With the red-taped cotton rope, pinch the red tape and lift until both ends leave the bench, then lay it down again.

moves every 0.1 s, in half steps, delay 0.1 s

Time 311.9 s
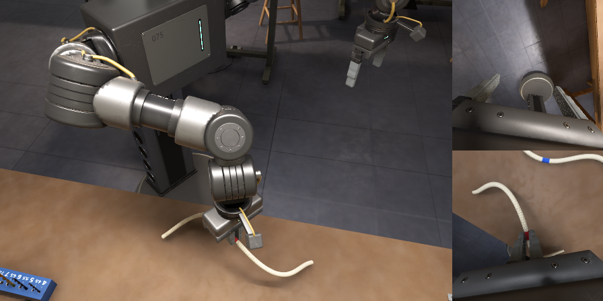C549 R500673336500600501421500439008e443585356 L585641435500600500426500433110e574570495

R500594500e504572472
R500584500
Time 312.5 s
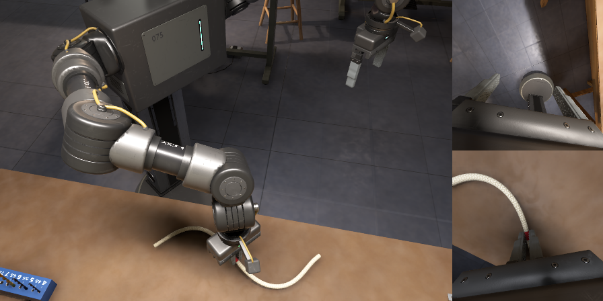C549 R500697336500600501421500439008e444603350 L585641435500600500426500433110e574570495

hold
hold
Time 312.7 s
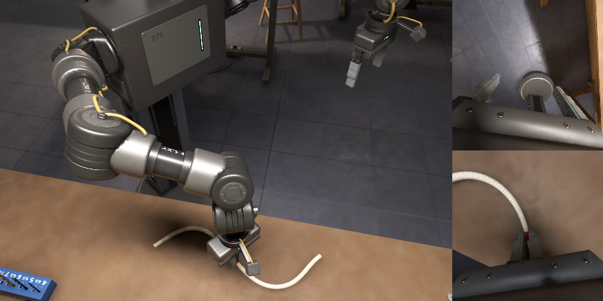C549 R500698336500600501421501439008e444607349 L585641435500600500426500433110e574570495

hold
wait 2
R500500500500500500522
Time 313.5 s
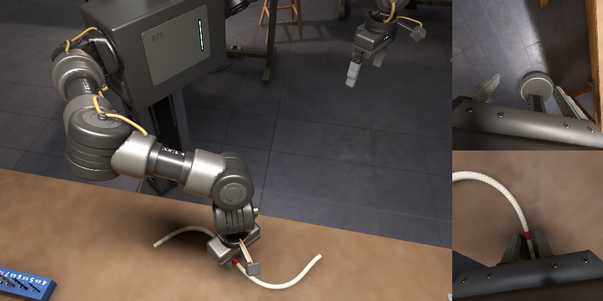C549 R500699336500600501421500439030e444607349 L585641435500600500426500433110e574570495

hold
R499488502500500500540
R499468502500500500540
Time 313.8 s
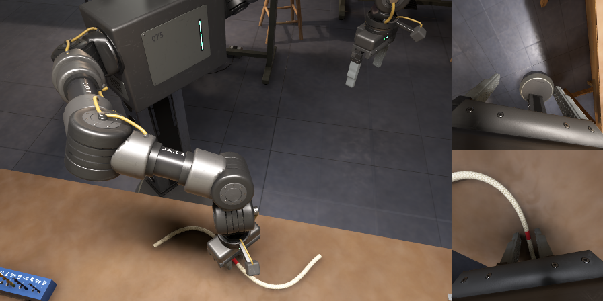C549 R500699336500600501421500439030e444607349 L585641435500600500426500433110e574570495

R500440500500500500536
R500414500
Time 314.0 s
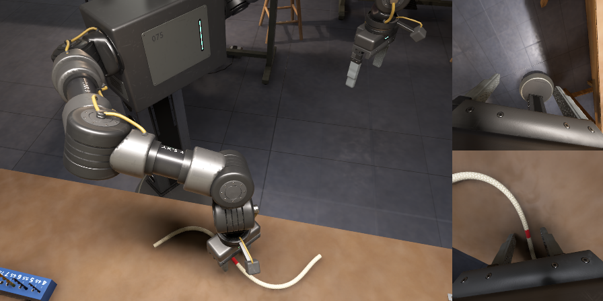C549 R500696336500600501421500439059e443605349 L585641435500600500426500433110e574570495

R500402500
R499400502e493434521
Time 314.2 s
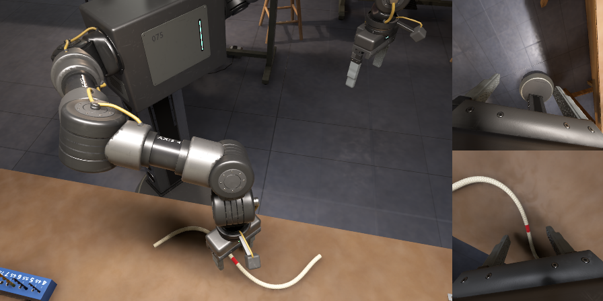C549 R500688336500600501421501439081e443601350 L585641435500600500426500433110e574570495

R499414502e499432527
R500436500e502446524
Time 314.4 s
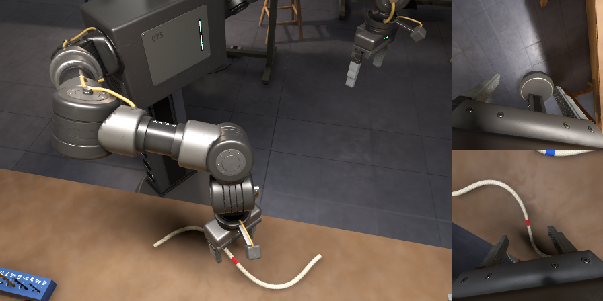C549 R500678336500600501421501439080e442594352 L585641435500600500426500433110e574570495

R500462500
R500484500
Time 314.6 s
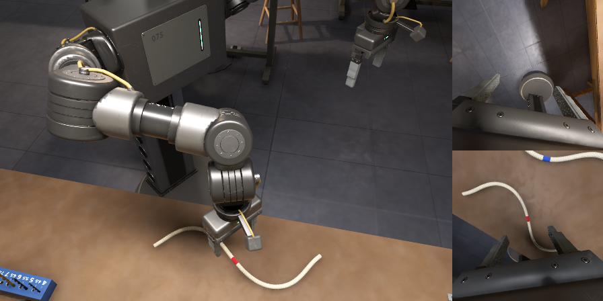C549 R500671336500600501421501439080e442588354 L585641435500600500426500433110e574570495

hold
hold
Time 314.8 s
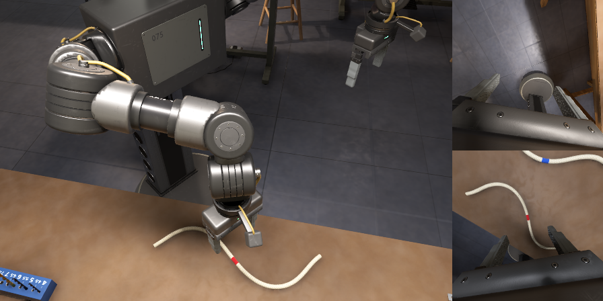C549 R500669336500600501421500439080e442587355 L585641435500600500426500433110e574570495

hold
R500498500
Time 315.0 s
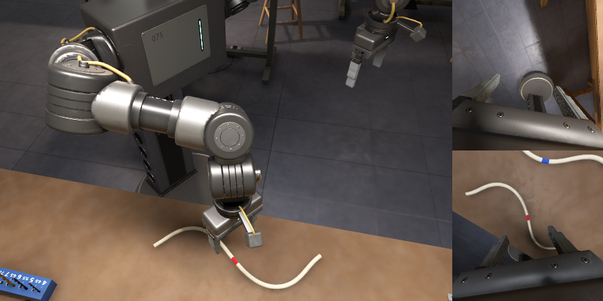C549 R500669336500600501421500439080e442587355 L585641435500600500426500433110e574570495

hold
hold
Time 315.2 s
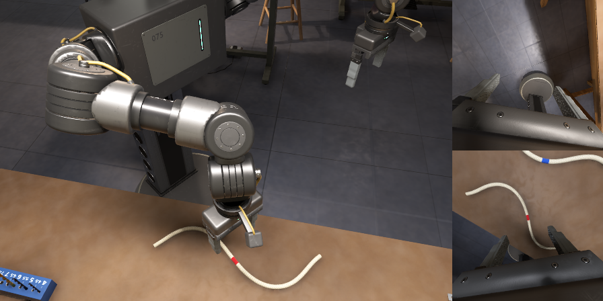C549 R500669336500600501421500439080e442587355 L585641435500600500426500433110e574570495

hold
hold
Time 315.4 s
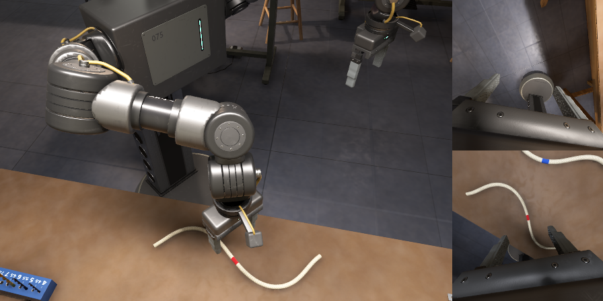C549 R500668336500600501421500439080e442587355 L585641435500600500426500433110e574570495

hold
hold
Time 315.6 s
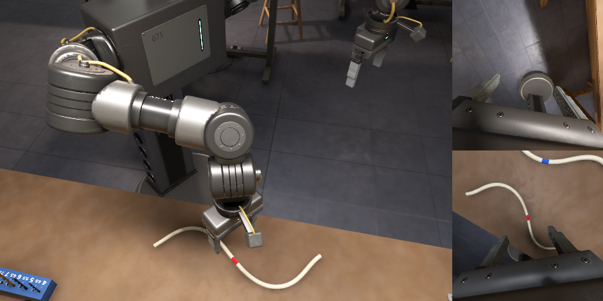C549 R500669336500600501421500439080e442587355 L585641435500600500426500433110e574570495

hold
hold
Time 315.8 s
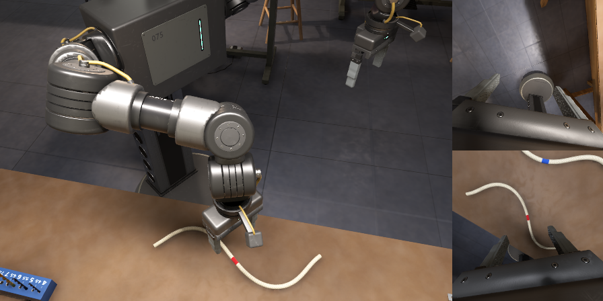C549 R500668336500600501421500439080e442587355 L585641435500600500426500433110e574570495

hold
hold
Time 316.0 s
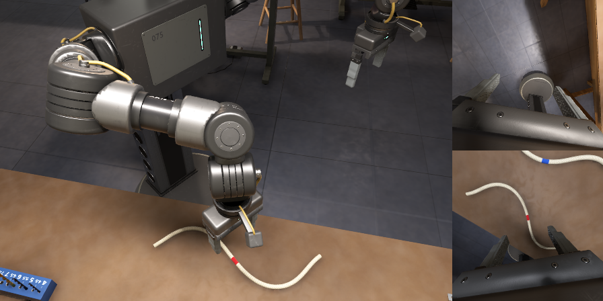C549 R500668336500600501421500439080e442587355 L585641435500600500426500433110e574570495

done
